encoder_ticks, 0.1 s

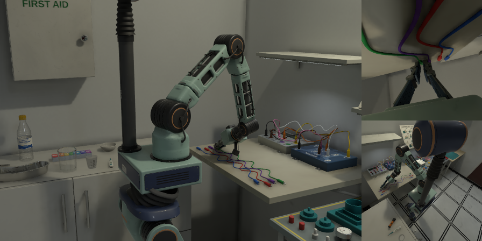R joints -14 46 -1 120 95 56 17, 423 327 21, 1 85 -53, -100 1 0, 10. Torso joints 373. Base. Camera -482 -1178 555, 41 88 -23, 91 -42 0
1889,2567,2035,3414,3124,2690,2241,10,373,0,0,2048

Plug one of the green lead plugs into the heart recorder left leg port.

1886,2557,2033,3415,3120,2683,2244,0,372,0,0,2048
